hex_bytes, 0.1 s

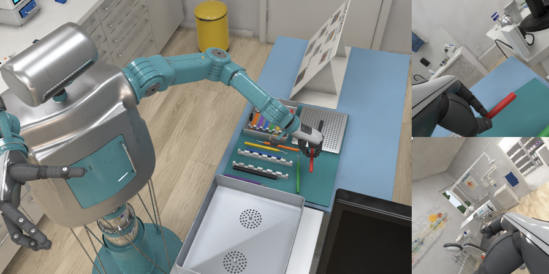R -271 527 344, 95 10 -30, -31 11 -94, 96, tips 15 -12 123, 21 106 124, 4 106 125. L 258 1132 891, 14 99 -2, -97 14 19, 0, tips 15 -37 124, 16 -57 126, 7 -44 64. Base. Camera 1233, -7 75 66, 100 9 0

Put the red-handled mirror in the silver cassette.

8008008008008008000008008008008008008008008008007118857CA80C7EE82CFFF800800800800800800800800800800800800
